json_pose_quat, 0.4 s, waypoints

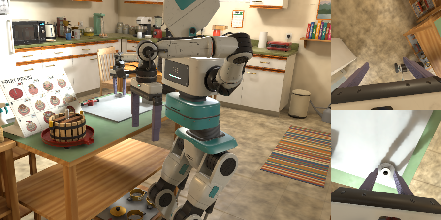R 63 -830 36, 0 0 -100, 59 -81 0, 58. L 493 355 244, 0 0 -100, 0 -100 0, 128. Base. Camera 962 1222 630, -51 -81 -30, -85 52 4
{"right": {"position": [0.063, -0.830, 0.036], "rotation": [0.000, 0.951, 0.310, 0.000], "gripper": 0.058}, "left": {"position": [0.493, 0.355, 0.244], "rotation": [0.000, 1.000, 0.000, 0.000], "gripper": 0.128}, "base": [0.000, 0.000, 0.000]}

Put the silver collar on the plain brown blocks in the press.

{"right": {"position": [0.063, -0.829, 0.032], "rotation": [0.001, 0.951, 0.310, 0.001], "gripper": 0.018}, "left": {"position": [0.493, 0.356, 0.244]}}
